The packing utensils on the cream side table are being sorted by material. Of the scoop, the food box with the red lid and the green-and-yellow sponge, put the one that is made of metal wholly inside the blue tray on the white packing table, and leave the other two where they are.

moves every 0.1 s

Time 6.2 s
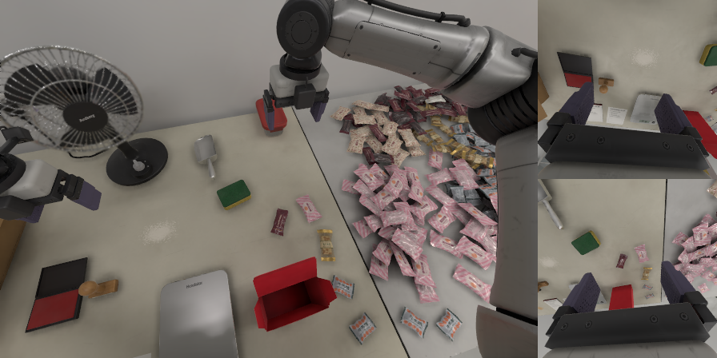C560 R514572332500600500597500524094e590537303 L403584285500600500597500524094e362549215 E486560

hold
R500498500 L500498500
R500492500e500492500 L500492500e500492500
R500485500e500484500 L500485500e500484500
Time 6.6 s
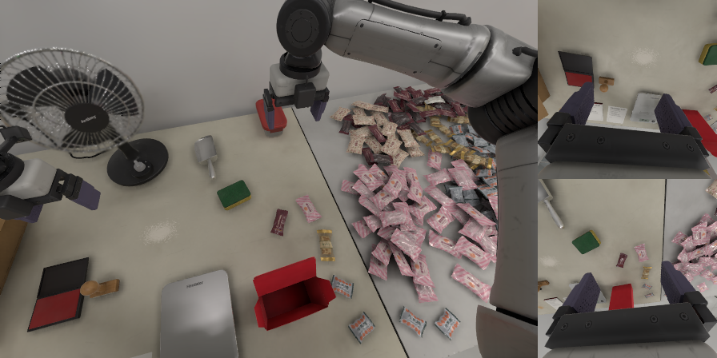C560 R514571332500600500597500524094e590538303 L403583285500600500597500524094e362550215 E486560

R500479500e500479500 L500479501e500479500
R500475500e500478500 L500475501e500478501
R500473500e499476500 L500473500e500477501
R500476500e499477500 L500476500e500477500
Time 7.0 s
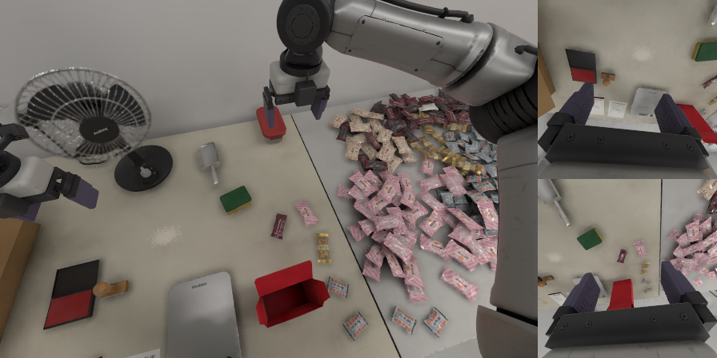C560 R514570332500600500597500524094e589538303 L403582285500600500597500524094e362550215 E486560

R500479500e500479500 L500479500e500478500
R500479500e500479500 L500480500e500479500
R500480500e500479500 L500480499e500480500
R500480500e500479500 L500480500e500480500
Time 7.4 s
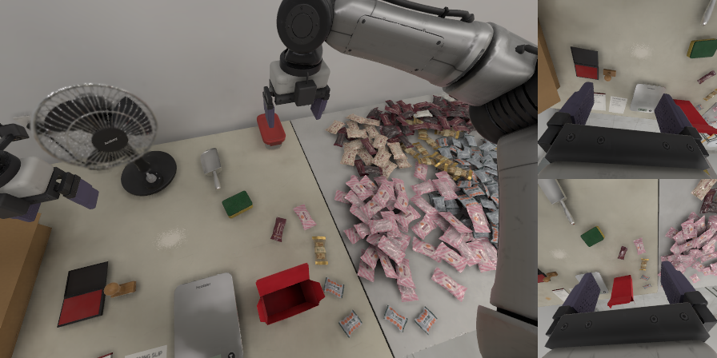C560 R514570332500600500597500524094e589536303 L403582285500600500597500524094e362548215 E486560

R500480500e500480500 L500480500e500480500
R500481500e500481500 L500482500e500480500
R500486500e501483501 L500486500e500482499
R500493500e501489501 L500492500e500489499
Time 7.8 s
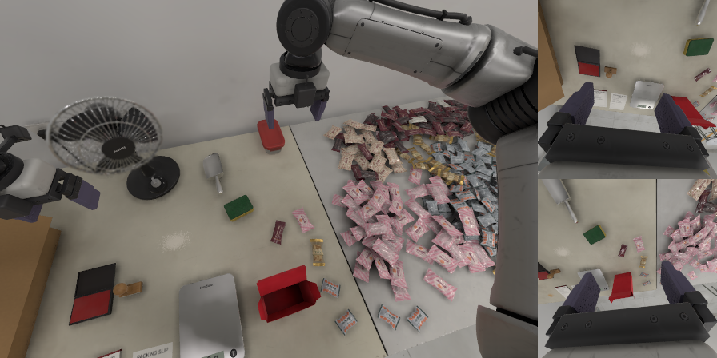C560 R514571332500600500597500524094e590538303 L403583285500600500597500524094e362550215 E486560

hold
hold
hold
hold
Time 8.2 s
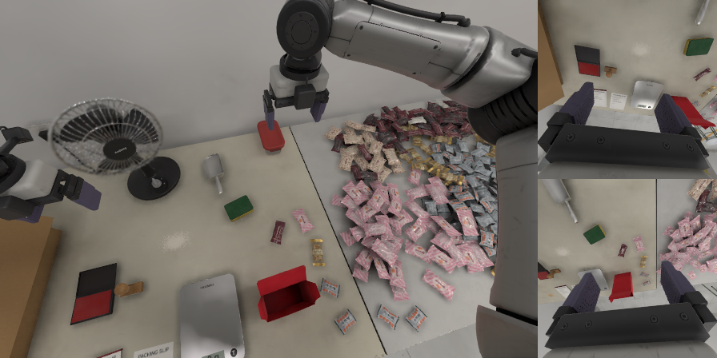C560 R514572332500600500597500524094e590537303 L403584285500600500597500524094e362549215 E486560

hold
R500500500 L500500500 B500500506
B500500520
B500500538
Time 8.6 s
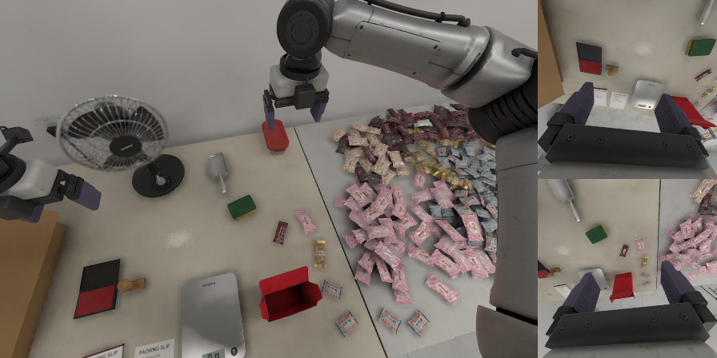C560 R514572332500600500597500524094e591537302 L403584285500600500597500524094e362549217 E486560

B500500553
B500500561
B500500563
B500500560
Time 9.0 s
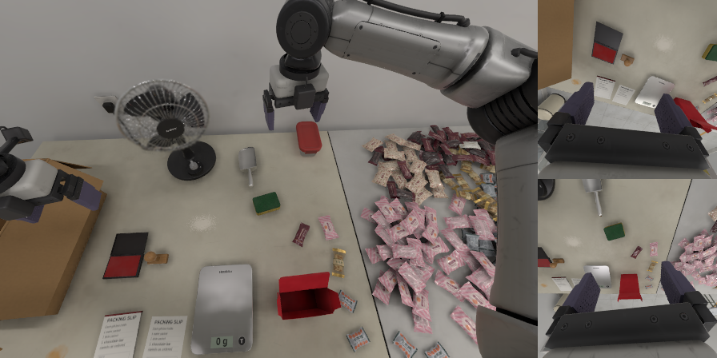C560 R514572332500600500597500524094e592537301 L403584285500600500597500524094e362549219 E486560

B500500551
B500500537
B500500519
hold
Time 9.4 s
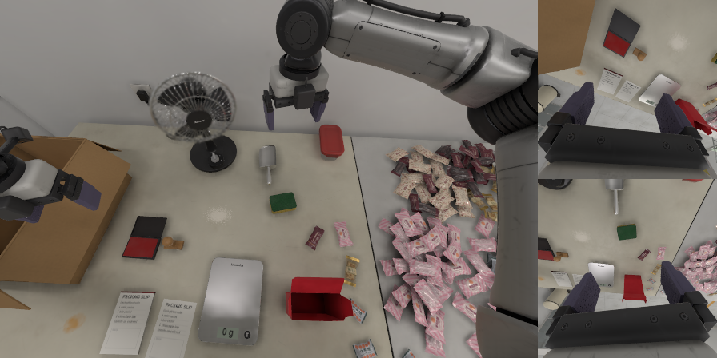C560 R514572332500600500597500524094e590537303 L403584285500600500597500524094e362549215 E486560

hold
hold
hold
R499502501
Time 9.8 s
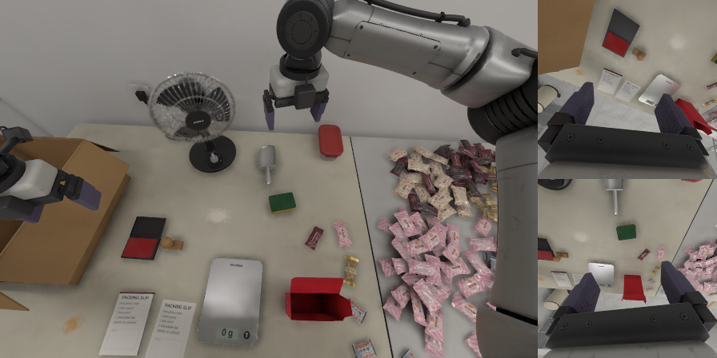C560 R514572332500600500597500524094e590537303 L403584285500600500597500524094e362549215 E486560

R498510506501501500500
R495520511501502500500
R492530516501502500500
R491537520502502501500
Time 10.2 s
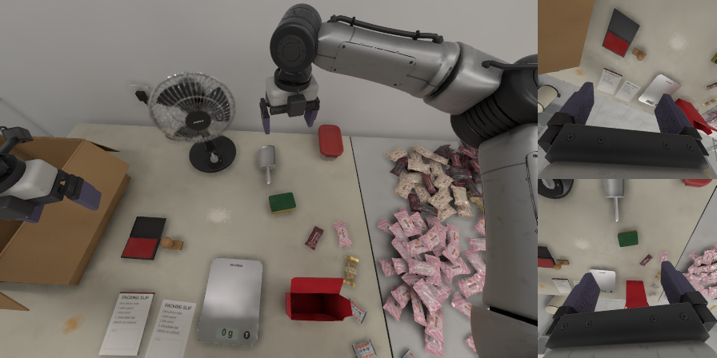C560 R512582337500600501598500521094e587541305 L403584285500600500597500524094e362549215 E486560

R491542522503503501500
R490545523503504501500e486520507
R490547523503504501500e486520506
R490548523503503500500
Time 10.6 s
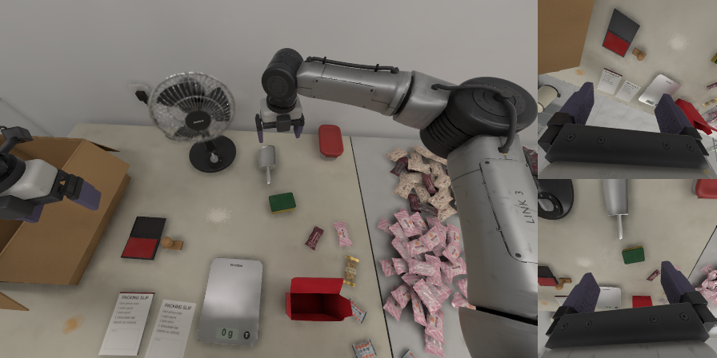C560 R507602348499600505599500516094e582550308 L403584285500600500597500524094e362549215 E486560

R490548523503503500500
R490548522503503501500
R491548521504503501500
R492548521504504501500e479526503
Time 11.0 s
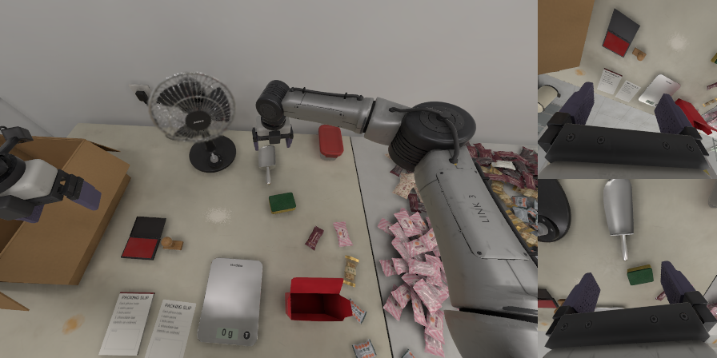C560 R503623357499600510599500511094e574563310 L403584285500600500597500524094e362549215 E486560

R491548521503504500500e477524500
R491546520503503500500e475525499
R492541517503503501500
R494535514502503501500
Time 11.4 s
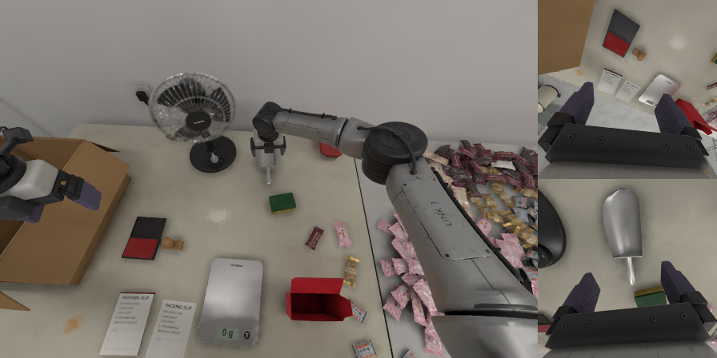C560 R500643365499599513600500506094e563574310 L403584285500600500597500524094e362549215 E486560

R496527511502502500500
R497519508
R498510505
hold
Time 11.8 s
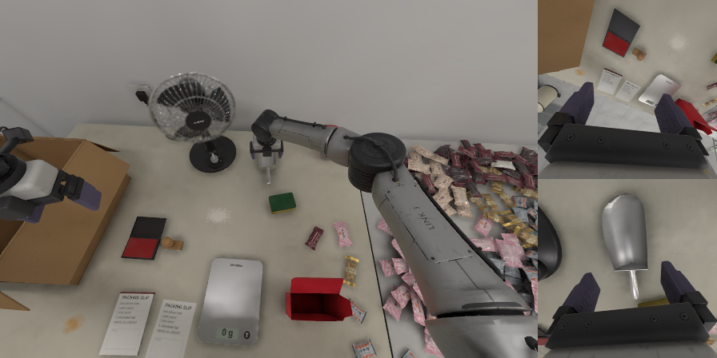C560 R499650368499599514600500505094e557580309 L403584285500600500597500524094e362549215 E486560

hold
hold
hold
R501509500501501500500
R501519500
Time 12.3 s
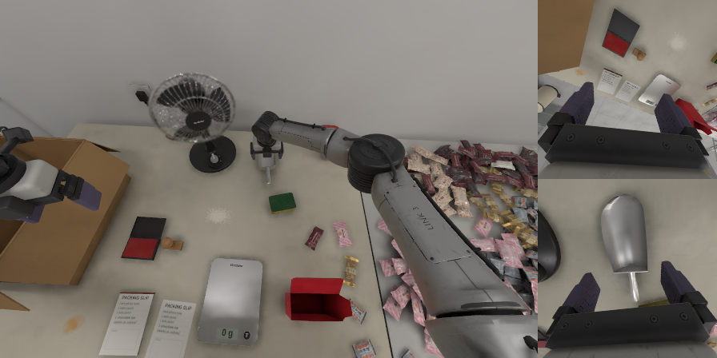C560 R499652368500599515600500504094e557581308 L403584285500600500597500524094e362549215 E486560

R501526499500501500500
R501528499
R500527500500501500500
R500524500
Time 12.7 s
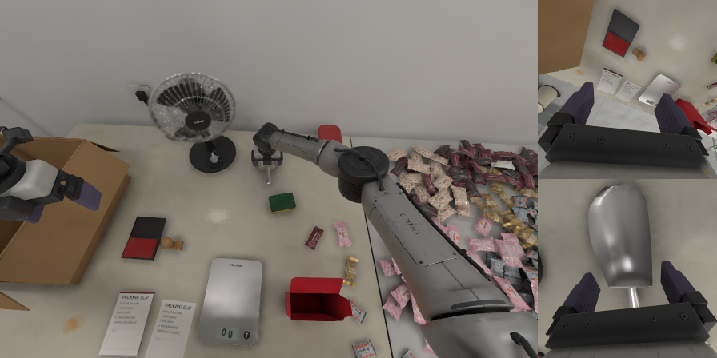C560 R499664368500599515600500502094e553588306 L403584285500600500597500524094e362549215 E486560

R500520500
R500514500
R500508500e497501498
hold
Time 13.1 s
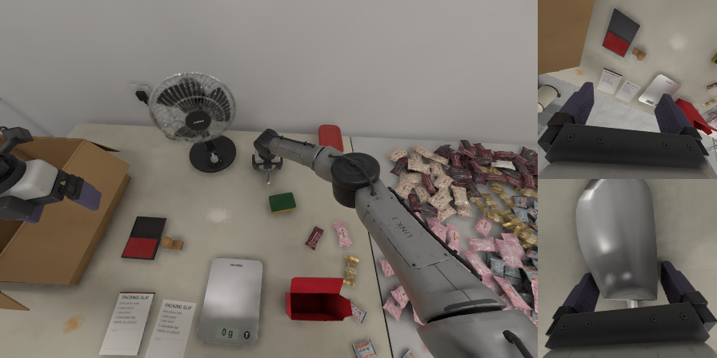C560 R499669368500599515600500502094e550592305 L403584285500600500597500524094e362549215 E486560

hold
R500499500
R500500500500500500460
R500500500500500500460
R500500500500500500460
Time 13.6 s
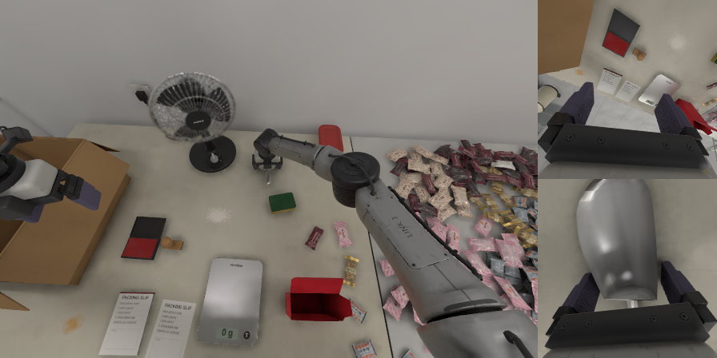C560 R499669368500599515600500502094e550592305 L403584285500600500597500524094e362549215 E486560

hold
R500500500500500500460
R500500500500500500460
R500500500500500500490
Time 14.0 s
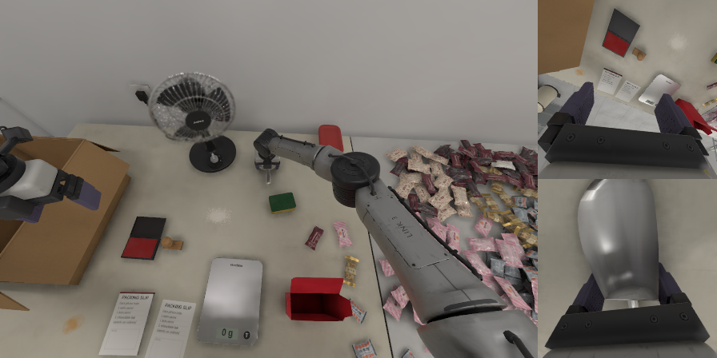C560 R499669368500599515600500502072e550592305 L403584285500600500597500524094e362549215 E486560

R500500500500500500490
R500498500500500500490
R500489500
R500477500
R502466500
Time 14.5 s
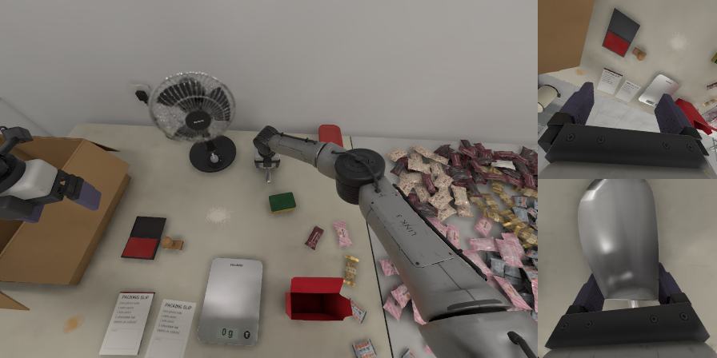C560 R499664368500599516600500502072e553589306 L403584285500600500597500524094e362549215 E486560

R504459498
R510455492e531468508
R517455485e540466506
R526461477e547471503
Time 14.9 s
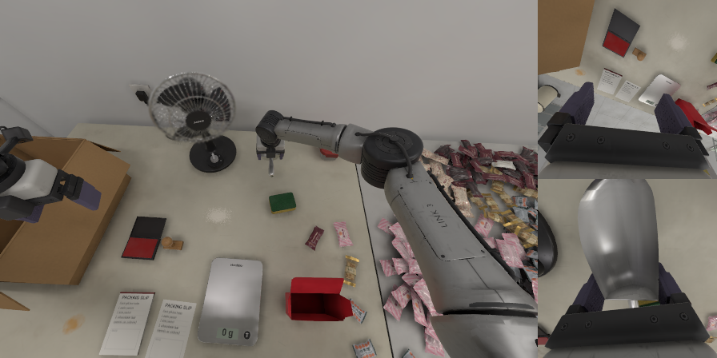C560 R504645364500599516600500502072e566576310 L403584285500600500597500524094e362549215 E486560

R532468471e552476498
R535474468e552480494
R536477467e549481491
R536480467e547484488
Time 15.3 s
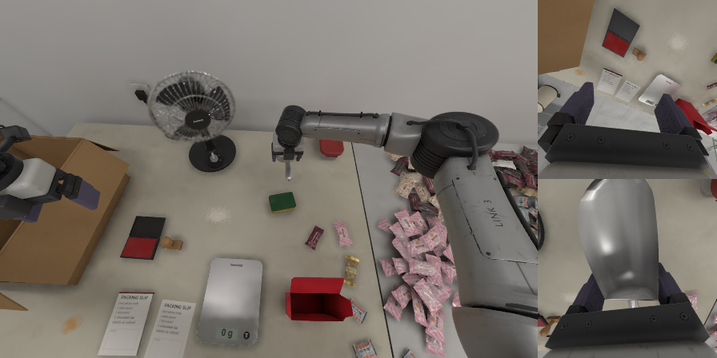C560 R518632351499599516600500502072e589566307 L403583285500600500597500524094e362549215 E486560

R534480469e544487486
R529485474e536490486
R523487480e528492488
R513493488e515494493
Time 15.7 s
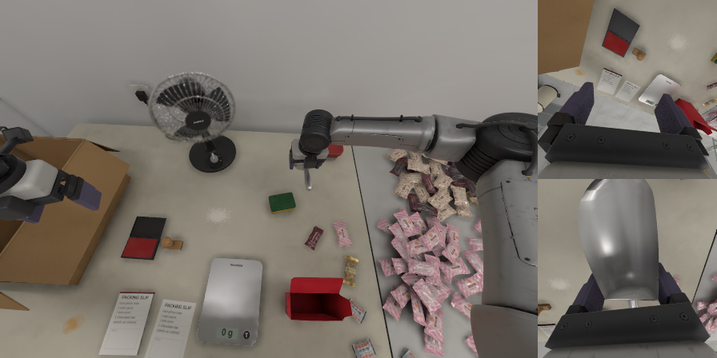C560 R530626340499599516600500502072e604562302 L403584285500600500597500524094e362549215 E486560

Re504498498
hold
hold
E498500
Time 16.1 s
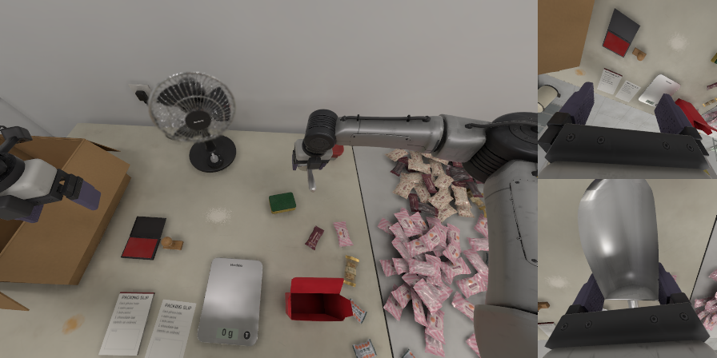C560 R532625338500599515600500502072e606561301 L403583285500600500597500524094e362549215 E486560

E483496
E455490
E421483
E391478
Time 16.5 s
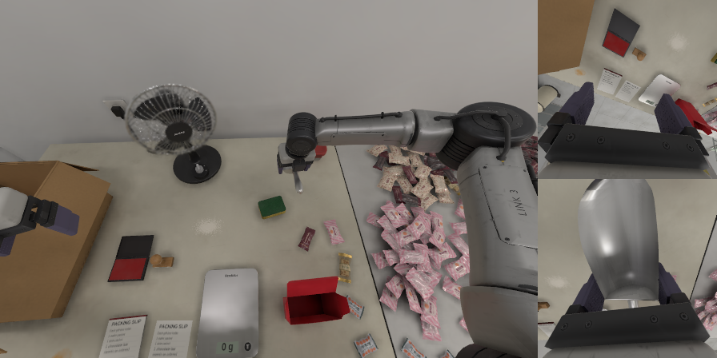C558 R515625341497599515598500518072e593561316 L395584268500600500592500539094e366550193 E477558

E373474
E369473
E380475
E406480
